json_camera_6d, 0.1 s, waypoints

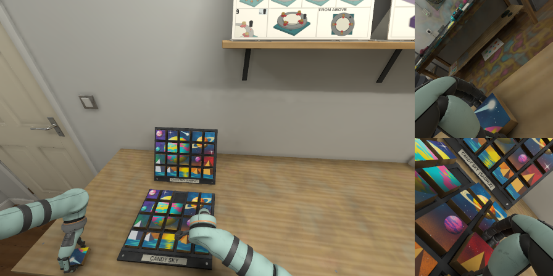R -17 351 607, 0 83 56, 9 -56 83, 46, tips 12 7 105, 18 66 105, 3 66 105. L -458 419 534, 0 83 56, -10 -55 83, 49, tips 13 -8 105, 18 -70 106, 4 -69 105. Base. Head 4 32. Camera 664, 0 -83 -56
{"right": {"position": [-0.017, 0.351, 0.607], "rotation": [-0.996, -0.048, 0.072, 0.086, -0.556, 0.826], "gripper": 0.046, "thumb": [0.012, 0.007, 0.105], "index": [0.018, 0.066, 0.105], "middle": [0.003, 0.066, 0.105]}, "left": {"position": [-0.458, 0.419, 0.534], "rotation": [-0.995, 0.056, -0.083, -0.100, -0.555, 0.826], "gripper": 0.049, "thumb": [0.013, -0.008, 0.105], "index": [0.018, -0.070, 0.106], "middle": [0.004, -0.069, 0.105]}, "base": [0.000, 0.000, 0.000], "head": [0.076, 0.566]}

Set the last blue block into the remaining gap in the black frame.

{"right": {"position": [-0.016, 0.354, 0.609], "rotation": [-0.997, -0.044, 0.063, 0.077, -0.551, 0.831], "gripper": 0.047, "thumb": [0.012, 0.007, 0.105], "index": [0.018, 0.066, 0.105], "middle": [0.003, 0.067, 0.105]}, "left": {"position": [-0.458, 0.420, 0.534], "rotation": [-0.996, 0.058, -0.072, -0.092, -0.555, 0.826], "gripper": 0.046, "thumb": [0.013, -0.007, 0.105], "index": [0.018, -0.065, 0.105], "middle": [0.003, -0.069, 0.105]}, "base": [0.000, -0.001, 0.001], "head": [0.059, 0.548]}
